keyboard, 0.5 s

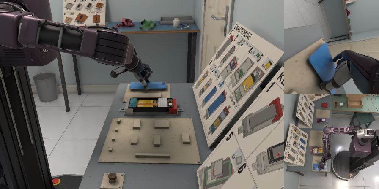R 9 419 1021, 52 86 -5, 6 2 100, 46, tips 13 0 104, 12 80 105, 5 37 58, -8 34 52, -18 33 47. Base. Camera 1234, -1 41 91, 100 4 0

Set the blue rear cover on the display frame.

> r19 s5 x15 middle 0 0 -2 ring 0 0 -1 little 0 0 -1
